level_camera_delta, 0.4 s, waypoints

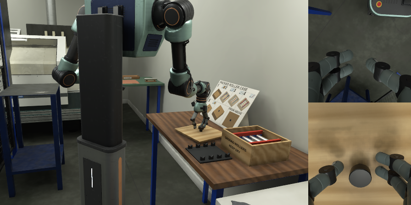R 285 475 1351, 0 100 0, 86 0 52, 46, tips 0 -32 145, 12 31 146, -12 31 147. L -241 388 1447, 0 100 0, -54 0 -84, 18, tips 0 18 145, 12 -17 147, -12 -17 147. Base. Camera 525, 1 24 97, 100 -3 0

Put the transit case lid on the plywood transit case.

R499500500501499500491t500504500i500496500m500495500 L500500499500501500501t500500500i500500500m500500500 B500500500
